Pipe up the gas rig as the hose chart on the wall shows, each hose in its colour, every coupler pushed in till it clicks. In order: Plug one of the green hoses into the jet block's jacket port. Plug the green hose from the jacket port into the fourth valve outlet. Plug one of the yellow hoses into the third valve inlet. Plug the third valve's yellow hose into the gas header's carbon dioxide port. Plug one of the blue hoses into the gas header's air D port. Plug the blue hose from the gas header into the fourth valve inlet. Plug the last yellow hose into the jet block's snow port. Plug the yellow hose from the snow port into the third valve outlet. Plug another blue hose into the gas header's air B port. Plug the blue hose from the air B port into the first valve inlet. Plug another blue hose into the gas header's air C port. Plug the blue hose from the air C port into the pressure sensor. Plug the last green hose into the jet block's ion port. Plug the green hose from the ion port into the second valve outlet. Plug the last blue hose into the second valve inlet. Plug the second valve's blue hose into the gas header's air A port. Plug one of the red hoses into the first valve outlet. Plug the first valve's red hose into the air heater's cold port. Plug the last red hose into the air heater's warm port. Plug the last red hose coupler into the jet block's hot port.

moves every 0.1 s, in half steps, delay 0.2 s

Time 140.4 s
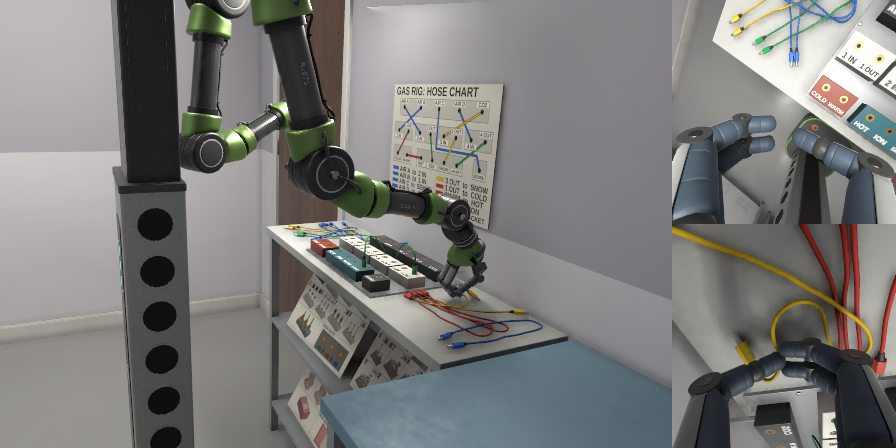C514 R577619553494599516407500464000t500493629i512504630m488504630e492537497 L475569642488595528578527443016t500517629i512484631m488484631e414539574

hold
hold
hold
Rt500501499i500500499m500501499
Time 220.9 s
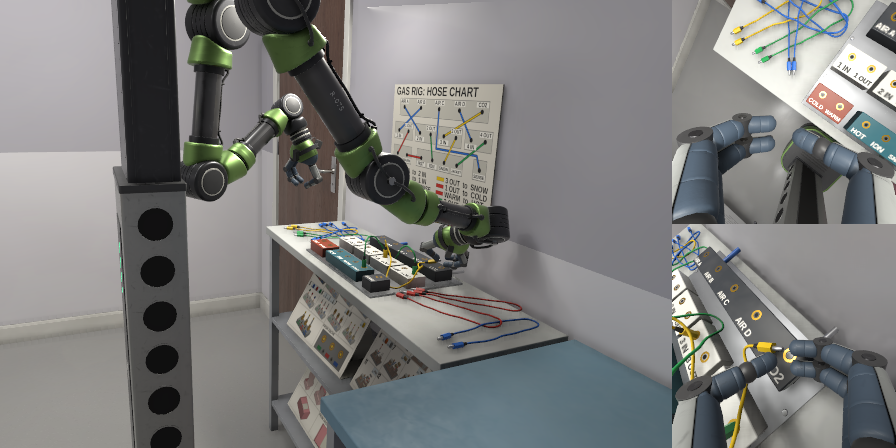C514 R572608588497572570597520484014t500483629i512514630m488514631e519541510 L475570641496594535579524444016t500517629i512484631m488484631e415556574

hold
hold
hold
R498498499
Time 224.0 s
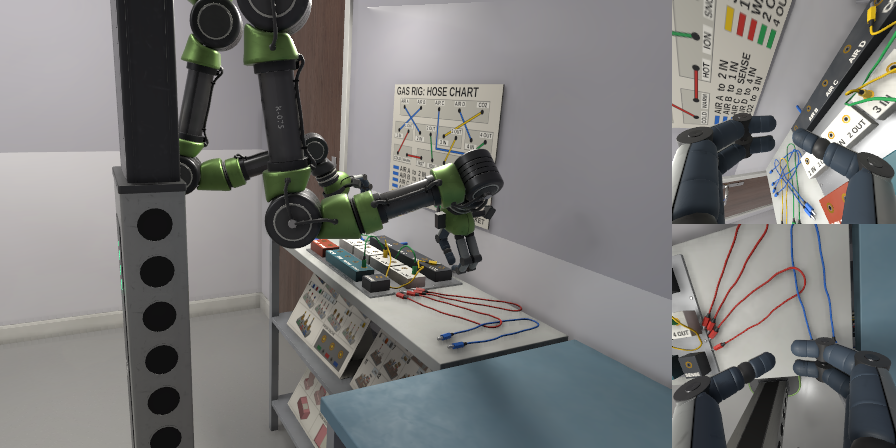C514 R564589510510599513531510405015t500483629i512515630m488516631e480557486 L523575615576539552480590461016t500517629i512484631m488484631e401554583

R492576419468538544500 L548512475539556511500
R495570444472526542500 L548512477538554513500
R498558465477516536500 L548512475540554514500
R497536483486508522500 L548510477540554514500
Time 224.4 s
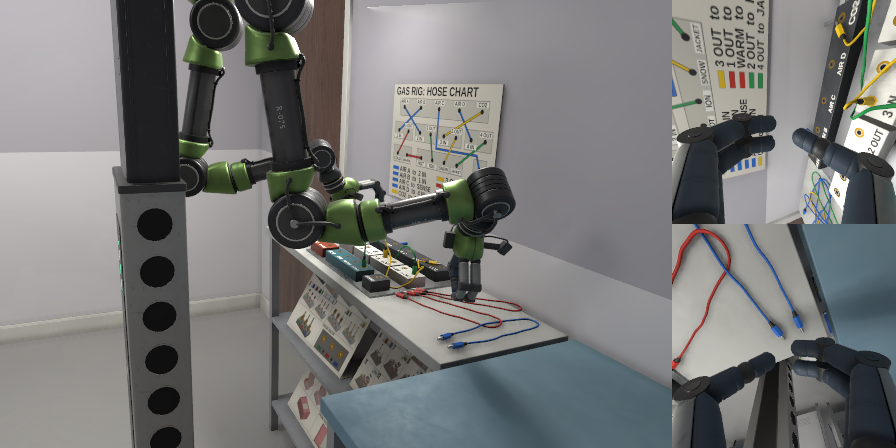C514 R562600494489599497504497400015t500483629i512515630m488516631e484556485 L532577611587534534467594491016t500517629i512484631m488484631e405555584

L547510474540554514500
L548510477540554514500
L548510477539554516500
L548510477539554516500
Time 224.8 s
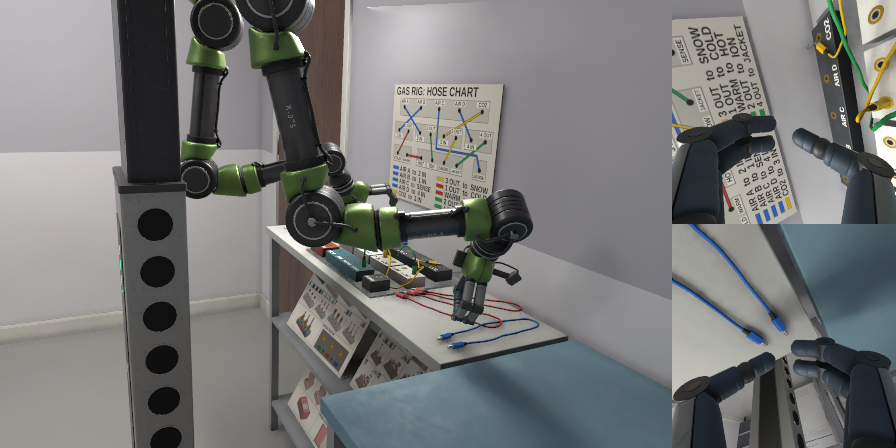C514 R561607489472595489497488401015t500483629i512515630m488516631e490555484 L541579606592536515461589523016t500517629i512484631m488484631e411556584

L549510478541554516500
L548510475541552516500
L550508476541552516500
L548508475541552516500
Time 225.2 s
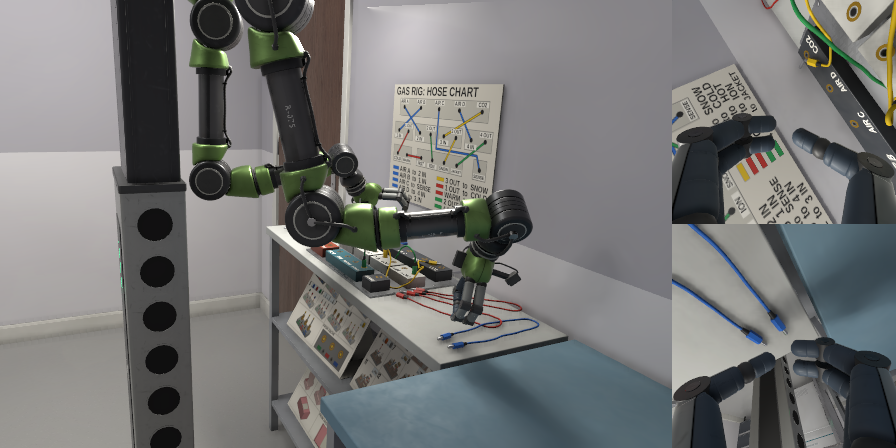C514 R561607489472595489497487401015t500483629i512515630m488516631e490555484 L549581602590543495466577553016t500517629i512484631m488484631e420557585

L548508475541552516500
L548512475541552516500
L549516474543552517500
L550526476542550519500
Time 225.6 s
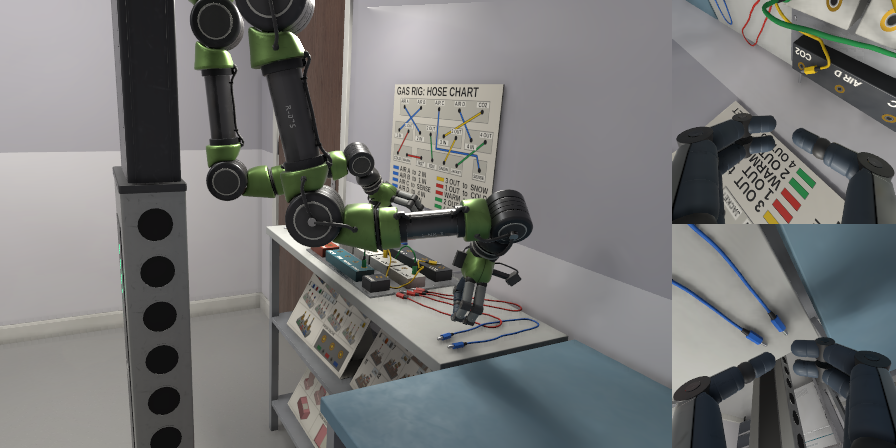C514 R561607489472595489498487401015t500483629i512515630m488516631e490555484 L557583598582554481479559578016t500517629i512484631m488484631e430557587

L548540477542548519500
L534572481531534514500
L519600489519520507500
L505604496507508504500
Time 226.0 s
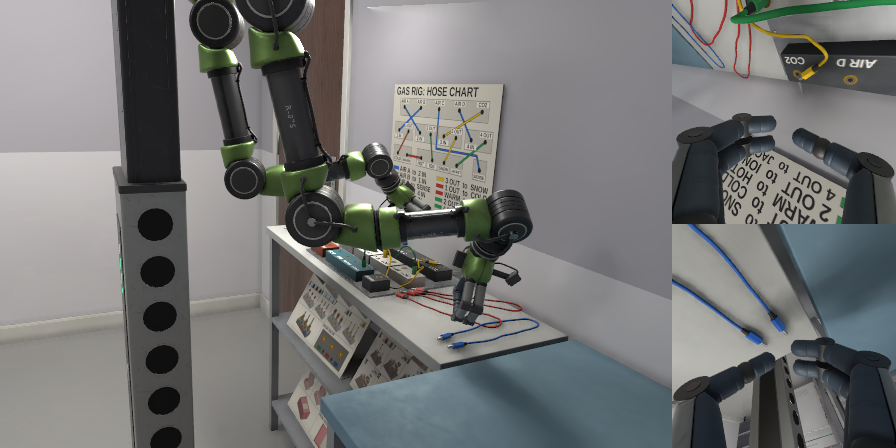C514 R561607489472595489498487401015t500483629i512515630m488516631e490555484 L567589593567569473502535594016t500517629i512484631m488484631e444555587

L498586499
L496554500
hold
hold
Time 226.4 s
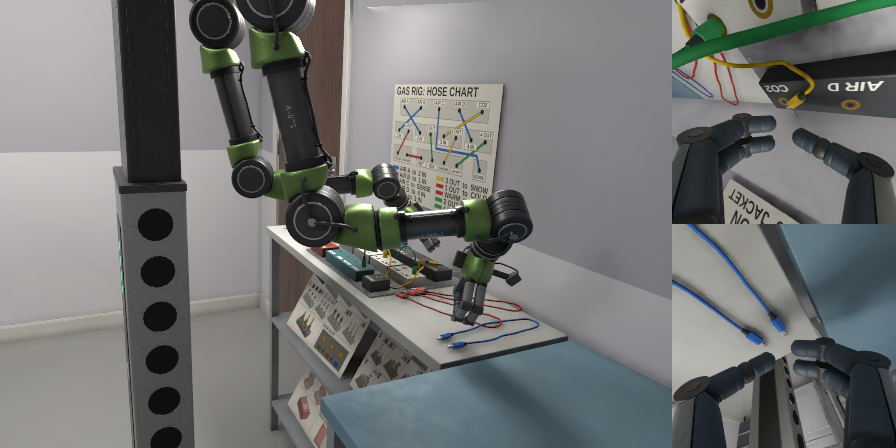C514 R561607489472595489498487401015t500483629i512515630m488516631e490555484 L568605592563572473507530595016t500517629i512484631m488484631e445555587

L497502501
hold
hold
hold
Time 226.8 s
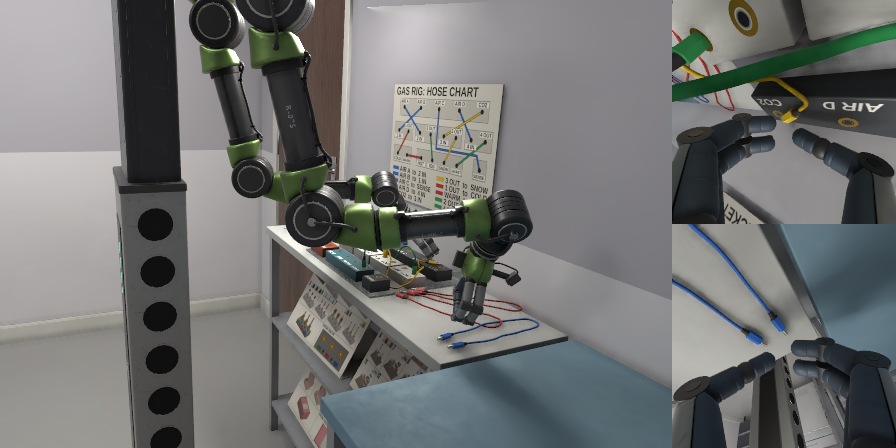C514 R561607489472595489498487401015t500483629i512515630m488516631e490555484 L568607592564572473507530595016t500517629i512484631m488484631e445555587

hold
hold
R499498502
R498500504 L497498501
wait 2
R497498501
L497498501
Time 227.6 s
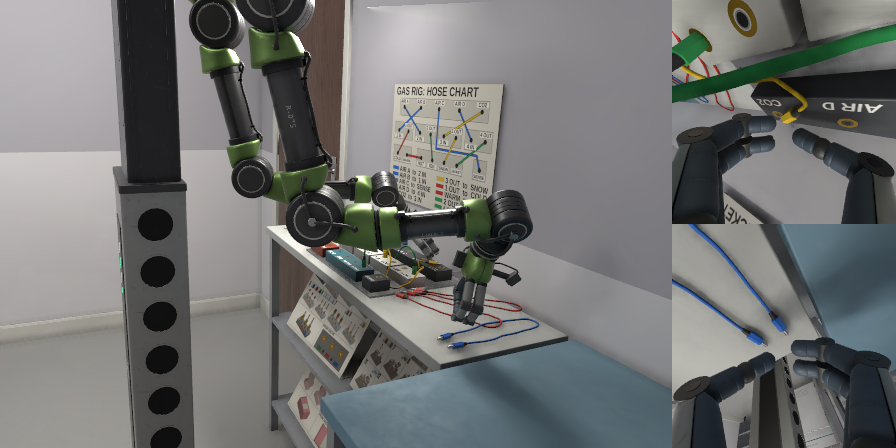C514 R561608489472595489498487401015t500483629i512515630m488516631e490555484 L568607592564572473506530595016t500517629i512484631m488484631e445555587

hold
L497500501
L499510502500504500500
L501520503500506500500
L501526503
L501524503
